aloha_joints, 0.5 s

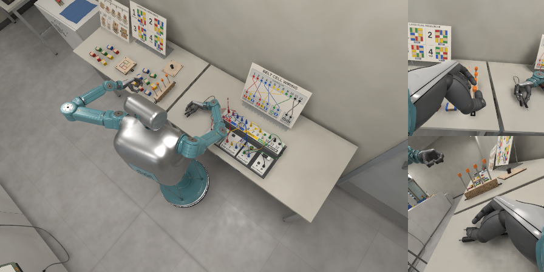R joints 49 16 -57 58 119 -69 -21, 418 24 843, -76 53 -38, 58 82 0, 9, tips 15 30 124, 16 63 126, 6 44 74. L joints 69 112 -71 131 126 -27 19, 376 323 1061, 7 -70 -71, -100 -9 0, 9, tips 18 -30 106, 18 -64 108, 6 -43 74. Torso joints 298. Base. Camera -247 -633 2387, 31 27 -91, 41 -90 -13
[1.203, 1.959, -1.237, 2.292, 2.199, -0.466, 0.328, 0.09, 0.018, -0.030, 0.106, 0.018, -0.064, 0.108, 0.006, -0.043, 0.074, 0.861, 0.275, -1.001, 1.004, 2.083, -1.209, -0.374, 0.09, 0.015, 0.030, 0.124, 0.016, 0.063, 0.126, 0.006, 0.044, 0.074, 0.298, 0.000, 0.000, 0.000]

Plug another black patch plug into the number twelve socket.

[1.202, 1.959, -1.236, 2.292, 2.197, -0.467, 0.330, 0.09, 0.018, -0.030, 0.106, 0.018, -0.064, 0.108, 0.006, -0.044, 0.075, 0.855, 0.259, -1.029, 0.962, 2.107, -1.197, -0.422, 0.09, 0.014, 0.029, 0.125, 0.015, 0.064, 0.126, 0.006, 0.044, 0.074, 0.298, 0.000, 0.000, 0.000]
